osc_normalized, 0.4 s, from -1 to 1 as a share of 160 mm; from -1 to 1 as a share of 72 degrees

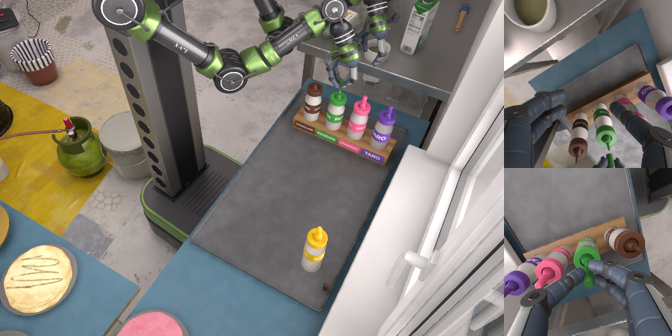R 503 209 243, 0 1 -100, -98 17 0, 5, tips 0 -12 145, 12 9 145, -12 12 146. L 522 360 261, 0 0 -100, 86 -51 0, 57, tips 0 38 145, 12 -37 146, -12 -36 147. Base. Camera 885 -777 1137, -36 49 -79, 81 59 -1

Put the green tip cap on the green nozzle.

[0.001, -0.009, -0.004, 0.000, 0.000, 0.000, 1.00, 0.000, 0.000, 0.000, 0.000, 0.000, 0.000, 0.000, 0.000, 0.000, 0.000, -0.006, 0.006, 0.000, 0.000, 0.000, 0.08, 0.000, 0.000, 0.000, 0.000, 0.000, 0.000, 0.000, 0.000, 0.000, 0.000, 0.000, 0.000]
